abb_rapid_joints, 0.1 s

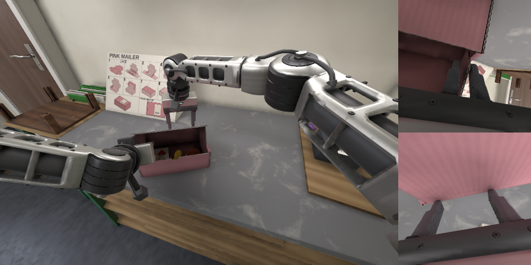R joints 98 6 -103 52 -79 82 45, 576 -41 894, 7 1 -100, 0 100 1, 76. L joints 103 31 -119 130 -151 82 115, 467 97 899, 82 -1 -57, -1 100 -3, 16. Torso joints 332. Base. Head -11 39. Camera 123 -17 1217, 76 -15 -63, -20 -98 0
T_ROB_R: MoveAbsJ [97.9,5.7,-103.4,52.4,-78.7,81.8,45.4], vmax, fine, tool0;
T_ROB_R: g_MoveTo 75.9;
T_ROB_L: MoveAbsJ [102.9,31.3,-118.6,129.8,-151.1,81.6,114.9], vmax, fine, tool0;
T_ROB_L: g_MoveTo 16.2;
Set_torso [331.9];
Set_base [0.0,0.0,0.0];
Set_head [-11.5,38.9];

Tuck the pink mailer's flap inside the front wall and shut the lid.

T_ROB_R: MoveAbsJ [97.0,5.6,-103.9,52.4,-79.0,81.3,45.5], vmax, fine, tool0;
T_ROB_R: g_MoveTo 76.0;
T_ROB_L: MoveAbsJ [103.8,31.6,-117.6,131.5,-149.3,83.0,114.6], vmax, fine, tool0;
Set_head [-11.4,39.0];
